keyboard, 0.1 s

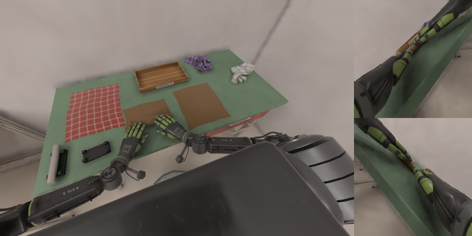R -53 609 278, -36 88 31, -68 -47 57, 30, tips 55 104 75, 27 143 97, 4 155 101, -18 146 96, -40 123 85. L -195 608 220, 8 88 46, -15 47 -87, 30, tips 55 -104 74, 27 -144 97, 4 -154 101, -18 -145 97, -40 -123 85. Base. Head -20 58. Camera 1428, 0 85 53, 100 0 0

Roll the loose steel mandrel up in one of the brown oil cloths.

R> f1 x1
